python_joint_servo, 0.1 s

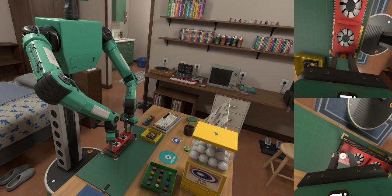R joints 74 29 -127 98 -117 50 -132, 457 -152 64, 0 1 -100, -60 80 1, 30. L joints 29 19 -66 92 33 -88 149, 458 41 65, 1 0 -100, -100 4 -1, 30. Torso joints 847. Camera 963 -808 773, -38 83 -41, 89 45 8
right.servo_j([1.284, 0.499, -2.220, 1.718, -2.044, 0.865, -2.309])
right.gripper.move(0.030)
left.servo_j([0.508, 0.324, -1.146, 1.608, 0.584, -1.539, 2.595])
left.gripper.move(0.030)
torso.move(0.847)

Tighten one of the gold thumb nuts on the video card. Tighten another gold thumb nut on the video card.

pass
